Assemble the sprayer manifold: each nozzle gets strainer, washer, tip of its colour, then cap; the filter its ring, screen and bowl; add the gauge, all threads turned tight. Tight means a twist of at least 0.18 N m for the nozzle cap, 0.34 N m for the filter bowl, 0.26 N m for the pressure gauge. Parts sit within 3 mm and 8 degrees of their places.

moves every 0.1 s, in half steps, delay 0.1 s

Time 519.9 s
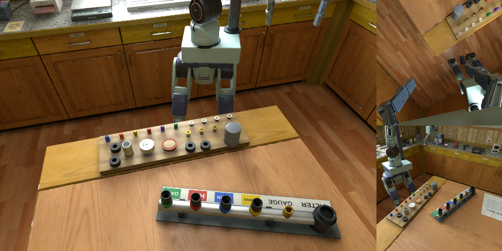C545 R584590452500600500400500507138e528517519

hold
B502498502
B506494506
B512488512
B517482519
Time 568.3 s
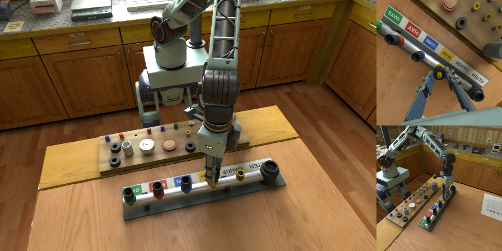C545 R518646350501600500552500585033e523547432

R500502500500602500500
R500502500500594500500e529522502
R500502500500570500500
R500502500500546500510
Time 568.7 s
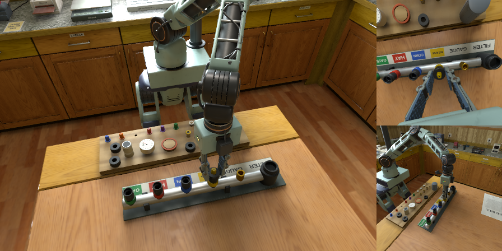C545 R518646350501600500596499529033e529551433

R500502500500522500500
hold
hold
R500498500500494500500
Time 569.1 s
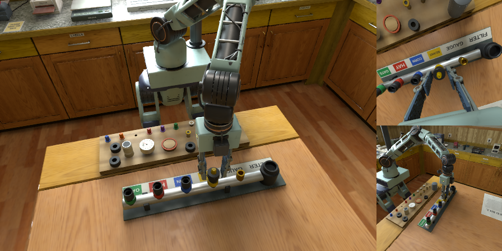C545 R518646350501600500599499514043e531553433

R500500498500470500500
R500500498500440500500
R500500500500412500500
R500498500500392500500
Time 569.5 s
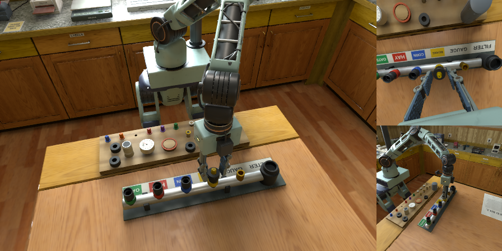C545 R518646350501600500589499545043e529551433

R500498500500388500500
R500500500500386500500
R500500500500388500500e475488496
R500500500500386500500
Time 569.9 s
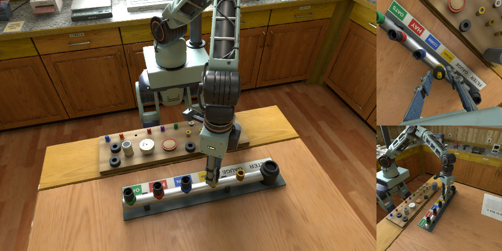C545 R518646350501600500524500597043e522547432

R500500500500388500500
R500500500502386500500
R500500500502386500500
R500500500500384500500
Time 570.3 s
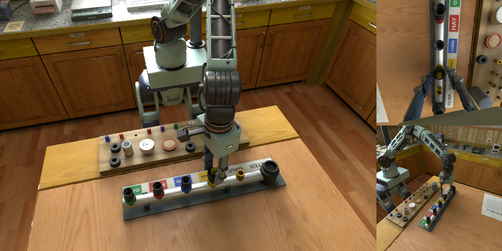C545 R518646350500600500442500581043e516544431

R500498500500386498500
R500500500500386498500
R500500498500390500500e479494495
R500500500500386500500
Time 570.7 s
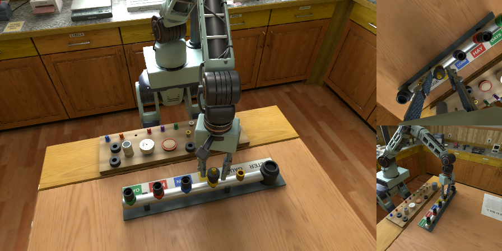C545 R518646350501600500400501509043e509542430

R500500502500384500500
R498500500500384500500
R500500500500386500500
R502500500500386500500
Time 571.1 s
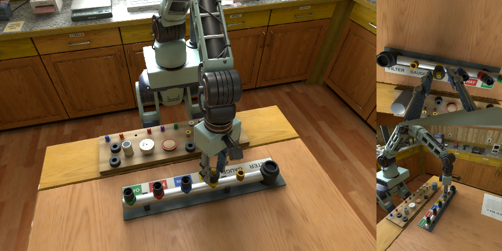C545 R518646350500600500430500429043e503541429

R500500500500388500500
R500498500502386500500
R500500500502394500500
R500500500500402498500e483500496
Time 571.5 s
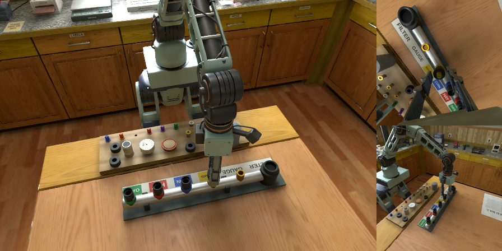C545 R518645350500600500508500400043e497541427

R500500500500428498500
R500500500500452500485
R500500500500476500500
R500500500
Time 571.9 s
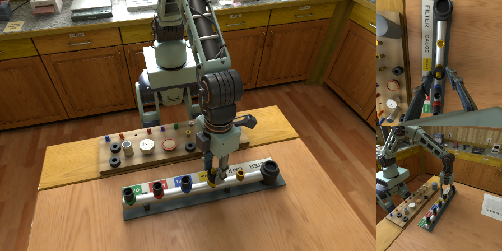C545 R518645350500600500554500416040e494541426

hold
R500500500500500500500
hold
R500500500500500500493
R500500500500500500504
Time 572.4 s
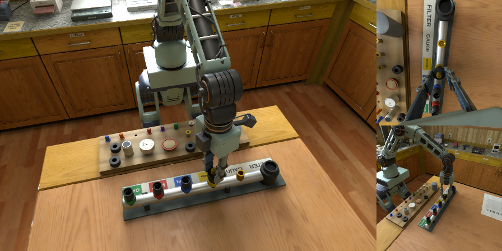C545 R518645350500600500555500417033e494541426

hold
hold
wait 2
R500500500500530500500
R500500500500564500500
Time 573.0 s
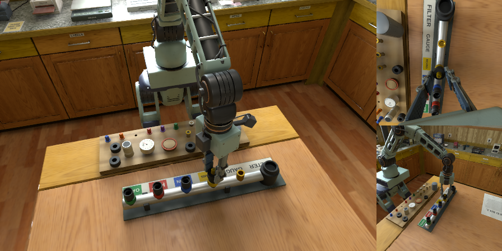C545 R518645350500600500555500417033e494541426

R500500500500590500500
R500500500500606502500
R500500500500612502500
R500500500500614502500
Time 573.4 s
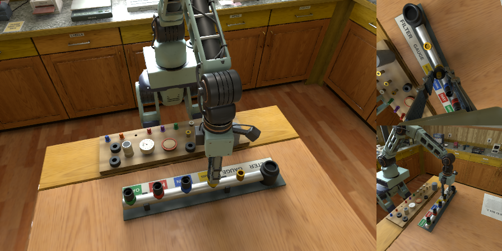C545 R518645350501600500495500400033e498541427

R500500500500612500500
R500500500500614500500
R500500500500616502500
R500500500500612502500
